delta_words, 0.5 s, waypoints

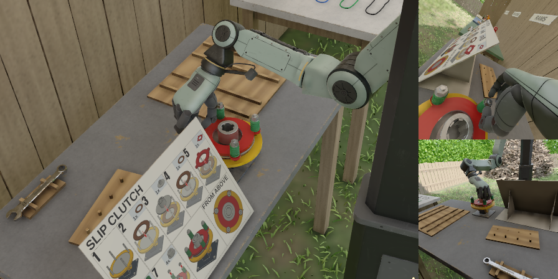R -96 1010 1092, -5 100 -4, -79 -6 -62, 14, tips 22 33 129, 23 80 130, 8 52 86, -13 49 77. Base. Camera 1149, -4 69 72, 100 6 0

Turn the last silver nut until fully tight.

R up 1 away 1 tipaway 0 close 1t501501500i500499500m500500503r500500502
